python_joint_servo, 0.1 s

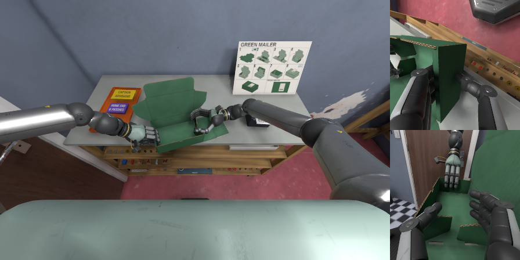R joints 59 31 -86 64 -36 65 107, 524 1 908, -28 96 -7, 94 29 21, 54, tips 0 -35 144, 23 36 146, 0 36 146, -23 38 146. L joints 87 69 -113 120 -38 0 63, 447 202 871, 17 -51 -84, -26 80 -54, 4, tips 0 8 140, 23 -14 146, 0 -14 146, -23 -14 146. Torso joints 752. Base. Head 0 57. Camera 122 1 1466, 54 0 -84, 0 -100 0
right.servo_j([1.025, 0.541, -1.507, 1.122, -0.624, 1.130, 1.863])
right.gripper.move(0.054)
right.move_thumb(0.000, -0.035, 0.144)
right.move_index(0.023, 0.036, 0.146)
right.move_middle(0.000, 0.036, 0.146)
right.move_ring(-0.023, 0.038, 0.146)
left.servo_j([1.512, 1.212, -1.974, 2.101, -0.664, 0.002, 1.094])
left.gripper.move(0.004)
left.move_thumb(0.000, 0.008, 0.140)
left.move_index(0.023, -0.014, 0.146)
left.move_middle(0.000, -0.014, 0.146)
left.move_ring(-0.023, -0.014, 0.146)
torso.move(0.752)
base.move(0.000, 0.000, 0.000)
head.move(0.000, 0.994)

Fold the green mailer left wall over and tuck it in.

right.servo_j([1.010, 0.531, -1.515, 1.097, -0.615, 1.146, 1.852])
right.gripper.move(0.058)
right.move_thumb(0.000, -0.039, 0.145)
right.move_ring(-0.023, 0.037, 0.146)
left.servo_j([1.557, 1.175, -1.994, 2.102, -0.711, -0.014, 1.144])
left.gripper.move(0.000)
left.move_thumb(0.000, -0.008, 0.132)
left.move_index(0.023, 0.003, 0.138)
left.move_middle(0.000, 0.003, 0.138)
left.move_ring(-0.023, 0.003, 0.138)
